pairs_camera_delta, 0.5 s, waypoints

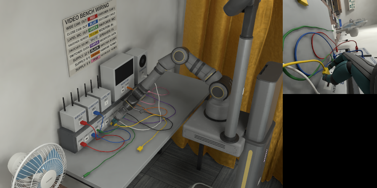R -149 164 1894, -47 62 63, -54 37 -76, 7, tips 11 24 104, 13 50 105, 6 38 53. Base. Camera 1174, 0 -85 -52

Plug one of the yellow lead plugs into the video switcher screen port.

position x=-11 y=+2 z=+10 rotation rx=+0.1 ry=+0.0 rz=+0.2 grip=-7 thumb thumb_x=+3 thumb_y=+12 thumb_z=-3 index index_x=+2 index_y=-11 index_z=-3 middle middle_x=+0 middle_y=+0 middle_z=+0 | base forward=+0 left=+0 turn_left=+0.0
